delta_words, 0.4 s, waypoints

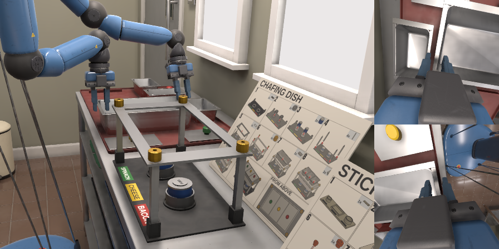R -280 391 1301, 4 99 -10, -94 0 -35, 30. L 3 388 1490, 18 94 -30, -94 7 -34, 30. Base. Camera 490, 1 32 95, 100 -4 0

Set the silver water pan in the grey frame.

R down 5 tipaway 0 L down 5 tipaway 0 B500500500
